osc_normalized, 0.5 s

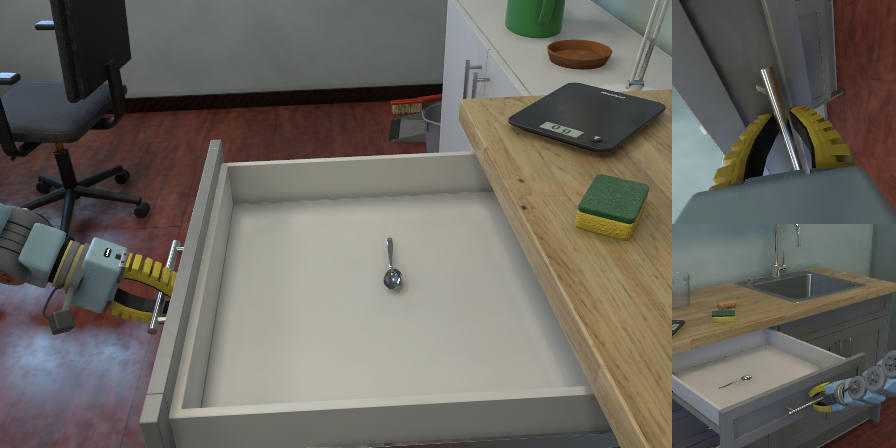R 456 -172 26, 3 -87 -49, -1 49 -87, 18. Base. Camera -261 -378 601, 84 -1 -54, -4 -100 -3

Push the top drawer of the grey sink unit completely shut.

[0.012, -0.632, 0.003, 0.000, 0.000, 0.000, 0.63, 0.000, 0.000, -0.001]
